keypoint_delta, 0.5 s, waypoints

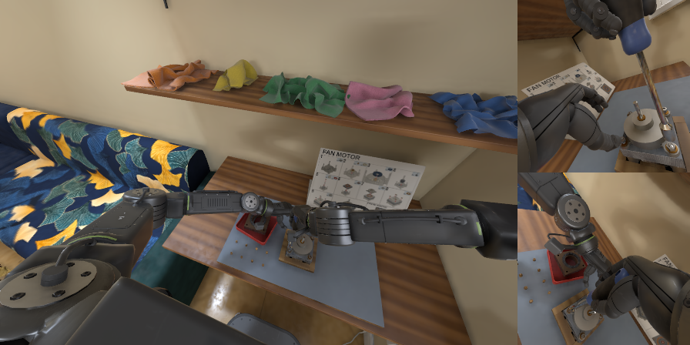R 113 493 249, -6 100 -6, -13 5 99, 20, tips 12 21 104, 20 53 106, 4 55 105, -9 36 47, -18 35 43. L 128 605 322, 46 87 -19, -87 40 -28, 49, tips 13 -8 104, 20 -70 106, 5 -70 105, -8 -34 55, -18 -33 50. Base. Camera 753, 0 71 70, 100 0 0

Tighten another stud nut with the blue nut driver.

R520493493528501514501500470t500510498i499495498m500494498r500500500l500500500 L503498497503501501510492499t500500500i500500500m500500500r500500500l500500500 B500500500
